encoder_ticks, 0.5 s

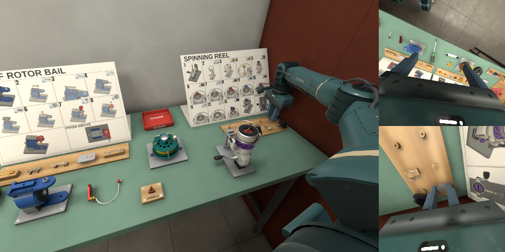R joints 82 66 -86 40 -91 85 -100, 452 -658 28, -1 -3 -100, 96 -27 0, 23. L joints -9 132 29 91 133 -102 20, 379 365 354, 0 0 -100, 0 100 0, 110. Torso joints 304. Base. Head -29 38. Camera 105 -42 445, 69 -38 -62, -48 -88 0
2980,2798,1068,2505,1013,3015,911,23,1945,3548,2378,3089,3558,891,2281,110,304,0,0,2048,1719,2483

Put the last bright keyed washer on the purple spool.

3034,2919,1084,2802,987,3091,1000,14,1945,3548,2378,3089,3558,891,2281,110,304,0,0,2048,1720,2483
